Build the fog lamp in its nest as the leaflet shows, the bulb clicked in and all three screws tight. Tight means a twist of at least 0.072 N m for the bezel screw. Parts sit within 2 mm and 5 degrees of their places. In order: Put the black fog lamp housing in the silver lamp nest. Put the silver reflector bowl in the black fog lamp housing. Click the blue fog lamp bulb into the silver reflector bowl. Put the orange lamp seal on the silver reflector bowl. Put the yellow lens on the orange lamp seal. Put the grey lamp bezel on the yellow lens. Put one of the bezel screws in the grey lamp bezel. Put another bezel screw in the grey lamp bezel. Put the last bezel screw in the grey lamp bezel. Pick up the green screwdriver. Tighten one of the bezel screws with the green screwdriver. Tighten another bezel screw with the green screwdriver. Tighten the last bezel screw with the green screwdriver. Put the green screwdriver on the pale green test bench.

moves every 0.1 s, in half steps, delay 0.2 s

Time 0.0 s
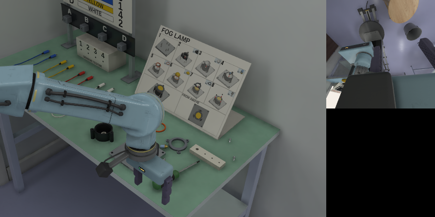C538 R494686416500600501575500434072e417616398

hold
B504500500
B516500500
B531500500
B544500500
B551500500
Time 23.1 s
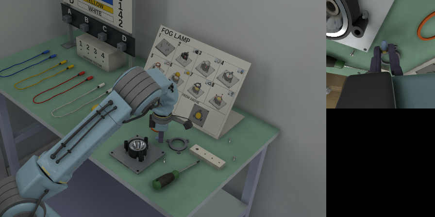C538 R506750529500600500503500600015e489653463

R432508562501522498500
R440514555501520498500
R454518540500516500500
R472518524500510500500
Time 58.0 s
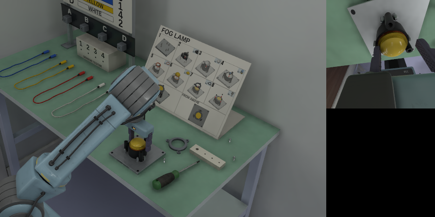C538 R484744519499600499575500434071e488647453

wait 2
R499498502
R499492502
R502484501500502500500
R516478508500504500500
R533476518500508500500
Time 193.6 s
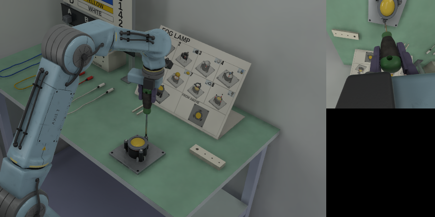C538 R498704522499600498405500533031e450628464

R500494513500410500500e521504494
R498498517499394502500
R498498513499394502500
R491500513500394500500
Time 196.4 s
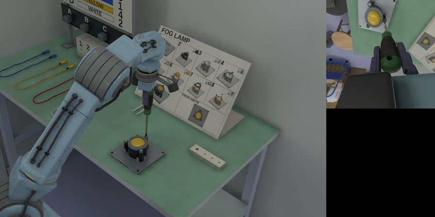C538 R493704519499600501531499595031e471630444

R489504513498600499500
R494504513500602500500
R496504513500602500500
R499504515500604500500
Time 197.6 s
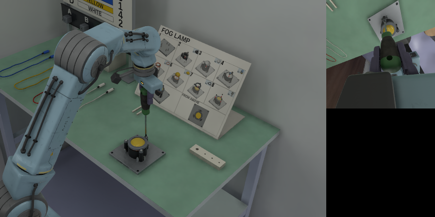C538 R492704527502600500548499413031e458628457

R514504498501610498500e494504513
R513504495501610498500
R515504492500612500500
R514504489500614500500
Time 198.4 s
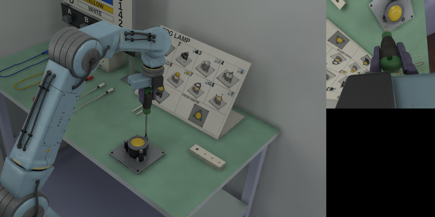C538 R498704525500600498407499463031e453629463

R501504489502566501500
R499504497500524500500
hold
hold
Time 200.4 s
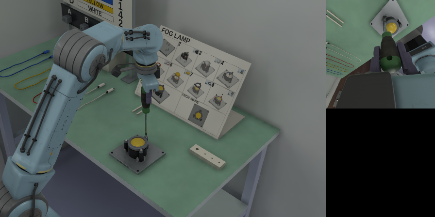C538 R493702527502600501540500408031e457627457

R495500487499396502500
R496500485500398500500
R498500486500398500500e519500474
R501498485500400500500
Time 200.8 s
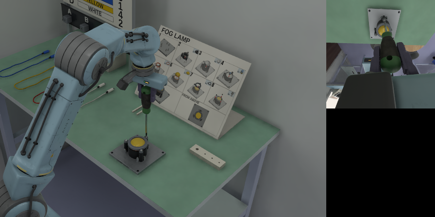C538 R491702524501600501593499464031e460627453

R505500485500398500500
R506500487500398500500
R511500487500396500500
R512502490500398500500
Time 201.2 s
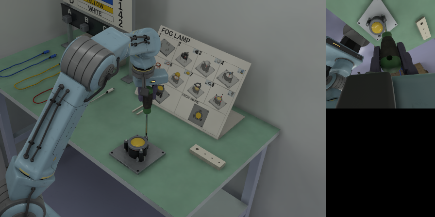C538 R491703521500600502592499540031e464627448

R513502495499400502500e536516486
R512506497499430502500e531516491
R504512497500474500500e515508496
R491510500501524498500
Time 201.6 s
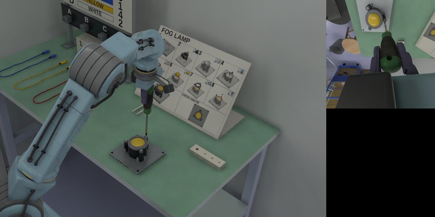C538 R493703519499600501536499593031e470629444

R491504505500572500500
R488504507500598500500
R489504508500602500500
R492504512500602500500
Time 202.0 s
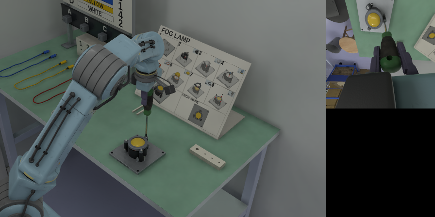C538 R493704519499600502548499588031e470629444

R492504516498604499500
R494504517498606499500
R499504515500602500500
R504504515500604500500e490504520
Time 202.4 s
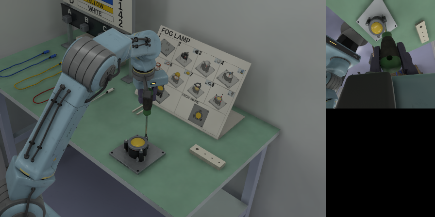C538 R491704522500600502596499528031e463627449

R505504513500604500500
R509504513500604500500
R510504512500606500500
R511504510500596500500
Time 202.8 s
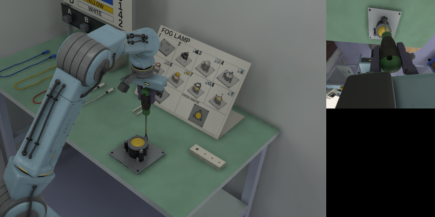C538 R491704525501600501588499452031e460627453

R506504505500554500500
hold
hold
R504504502500528500500
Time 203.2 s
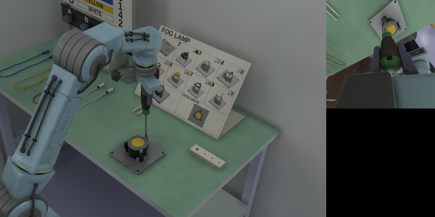C538 R493704527502600500543499410031e458628458

R507504504500552500500
R505504503500538500500
hold
hold
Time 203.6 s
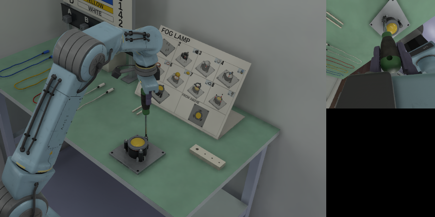C538 R493704527502600500524499403031e457628459

hold
R504504502500528500500
R508504502500552500500
R505504503500540500500
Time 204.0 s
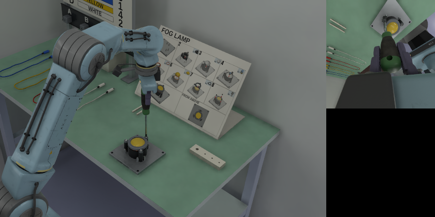C538 R494704527502600500518499402031e457628459

R502504501
hold
hold
R501502498502496501500
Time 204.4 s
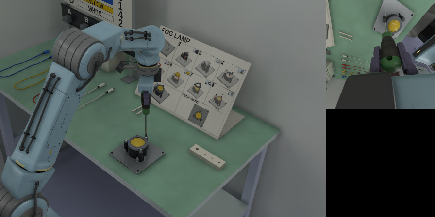C538 R495704528502600499494499400031e456629461

R498502499502490501500
R497502501500490500500
R497500501500494500500
R500496500
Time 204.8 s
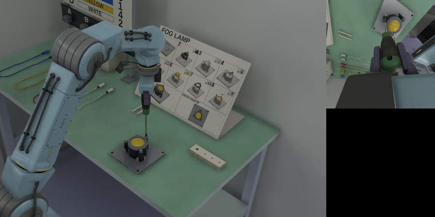C538 R495704527502600499497499400031e456628460

R500492500
R500490500500498500500
R500490500
R500494500
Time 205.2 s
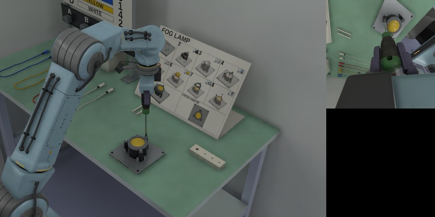C538 R494704528502600500500500400031e456628460

hold
hold
R500494500
R502486496501498498500
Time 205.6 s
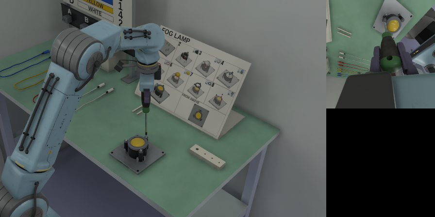C538 R494702528502600499501499400031e456628460

R517480488502490496500
R535478479503482495500
R560482465506470492500
R574488454509460487500e517490455
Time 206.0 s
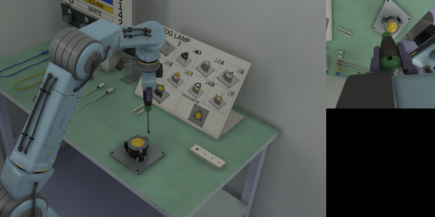C538 R497699526504600501506500400031e455627458

R582498446510456480500
R582510442511454477500
R573524438512454470500
R561534439513460469500
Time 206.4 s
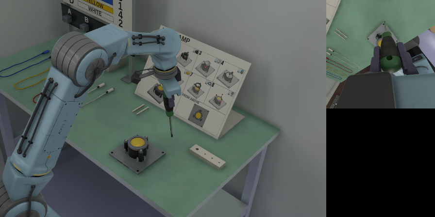C538 R513698516514598510537504407031e458625450

R544548450511468472500
R532560462509478478500
R515564478506488487500
R504562491
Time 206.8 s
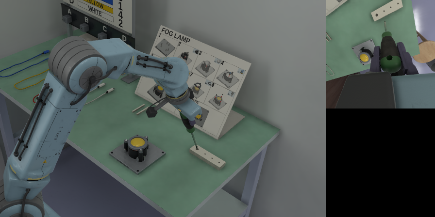C538 R526707504530592524561501421031e459623440

R495554493500500500500
R487548491496500505500
R470544479491500509500
R461544470486500515500
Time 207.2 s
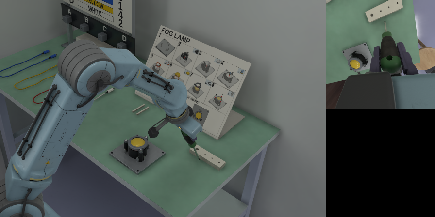C538 R526720501532591527564500423031e464625440

R453556459481500524500
R449568459477500529500
R452578461477500529500
R456578467478500527500
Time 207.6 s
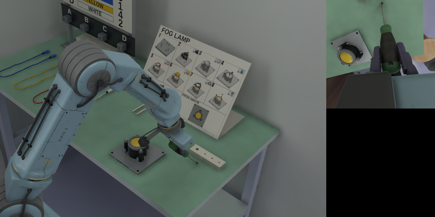C538 R518729494522596518564500424031e464625441

R465574472481500524500e549534517
R473570478483500521500
R482560482489500514500
R486546489494500508500
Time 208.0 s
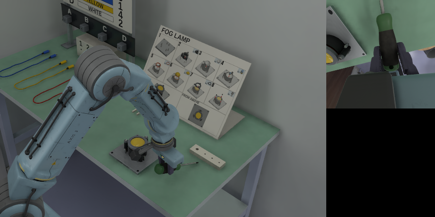C538 R509744487506600504565500424031e471630444

R489536490
R494530495
R495520497
R496512498
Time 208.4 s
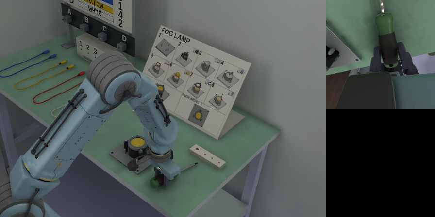C538 R507754485501600501565500424031e477635448

hold
hold
R498510499498500504515
hold
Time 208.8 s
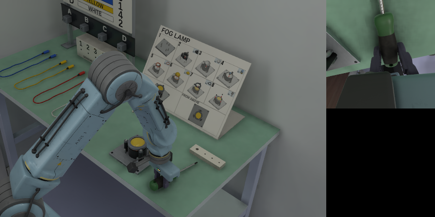C538 R507755485502600501565499424031e478636449

hold
hold
hold
hold
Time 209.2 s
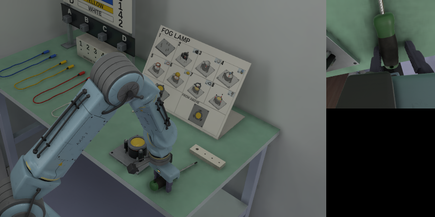C538 R507756485501600500565499424046e479637450

R499498502
R496500503
R496494505
R498484504
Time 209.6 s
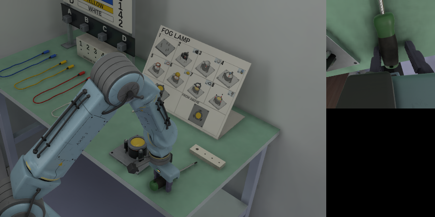C538 R506756485501600500565500424046e479637450

R500466500
R501444498
R500424500
R502410501
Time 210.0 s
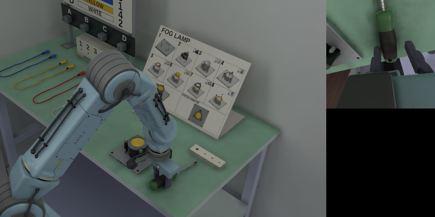C538 R506751485501600500565500424046e477635448

R502412501
R500420500
R500438500
R500460500
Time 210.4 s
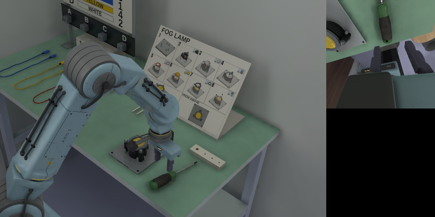C538 R506732485501600500565499424046e466627441

R502480501
hold
R500500500
hold
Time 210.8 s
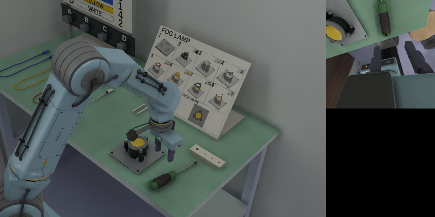C538 R506724485501600500565500424046e461623439

hold
hold
hold
hold
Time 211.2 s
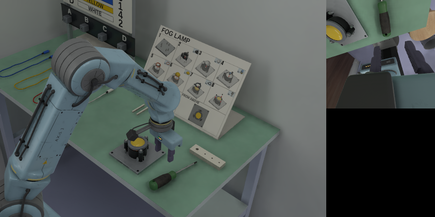C538 R506724485500600500565500424046e461623439

hold
hold
hold
hold
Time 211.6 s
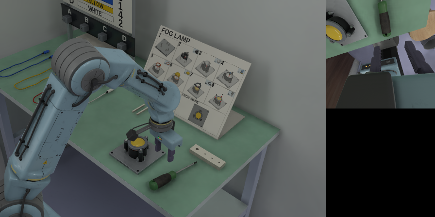C538 R506724485500600500565500424046e461623439

done
